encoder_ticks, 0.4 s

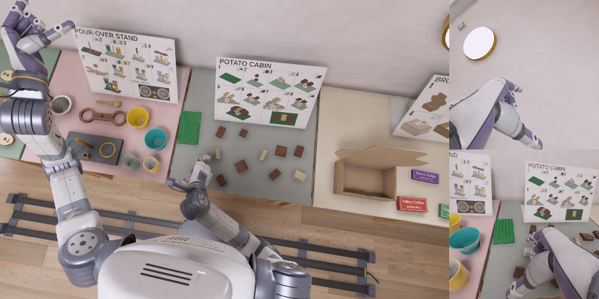R joints 3 2 -61 124 -31 -91 85, 364 88 941, 19 45 -87, 92 -38 0, 72, tips 15 -12 123, 16 106 124, 6 44 75, -10 40 67, -21 39 59. L joints 51 41 4 128 21 -82 113, 548 353 1479, 89 -44 11, -44 -90 -5, 72, tips 15 12 123, 16 -106 124, 6 -44 75, -10 -40 67, -21 -39 59. Torso joints 783. Base. Camera 198 -68 1904, 26 4 -96, 15 -99 0
2083,2072,1357,3455,1700,1015,3010,72,15,-12,123,16,106,124,6,44,75,-10,40,67,-21,39,59,2632,2510,2095,3504,2286,1114,3336,72,15,12,123,16,-106,124,6,-44,75,-10,-40,67,-21,-39,59,783,0,0,2048

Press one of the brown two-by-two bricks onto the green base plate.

2081,2073,1358,3450,1701,1020,3011,64,15,-4,124,16,98,125,6,44,75,-10,40,66,-22,38,60,2626,2513,2092,3503,2287,1124,3327,64,15,4,124,16,-98,125,6,-44,74,-10,-40,66,-22,-38,60,783,0,0,2048
